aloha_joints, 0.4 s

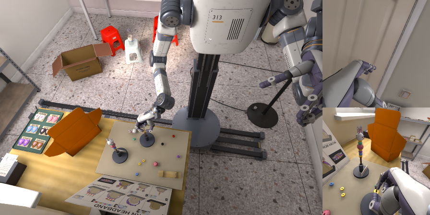R joints -15 15 -7 113 -31 -85 117, 410 -364 123, 46 -5 -88, -11 -99 0, 3, tips 18 32 106, 18 56 108, 7 44 68, -10 41 60, -21 40 55. L joints 59 16 -22 122 30 -88 84, 571 42 678, 42 -78 -46, -91 -34 -25, 96, tips 15 12 123, 21 -106 124, 4 -106 125, -13 -107 122, -28 -104 102. Torso joints 897. Base. Camera 833 -199 1032, -54 -8 -84, -7 100 -5
[1.035, 0.276, -0.388, 2.127, 0.518, -1.544, 1.464, 1.00, 0.015, 0.012, 0.123, 0.021, -0.106, 0.124, 0.004, -0.106, 0.125, -0.013, -0.107, 0.122, -0.028, -0.104, 0.102, -0.263, 0.266, -0.118, 1.977, -0.539, -1.478, 2.049, 0.03, 0.018, 0.032, 0.106, 0.018, 0.056, 0.108, 0.007, 0.044, 0.068, -0.010, 0.041, 0.060, -0.021, 0.040, 0.055, 0.897, 0.000, 0.000, 0.000]

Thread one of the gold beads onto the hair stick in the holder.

[1.035, 0.276, -0.388, 2.127, 0.518, -1.543, 1.464, 1.00, 0.015, 0.012, 0.123, 0.021, -0.106, 0.124, 0.004, -0.106, 0.125, -0.013, -0.107, 0.122, -0.028, -0.104, 0.102, -0.264, 0.264, -0.118, 1.969, -0.542, -1.470, 2.053, 0.00, 0.018, 0.034, 0.105, 0.019, 0.054, 0.106, 0.007, 0.044, 0.067, -0.010, 0.042, 0.060, -0.021, 0.040, 0.055, 0.897, 0.000, 0.000, 0.000]
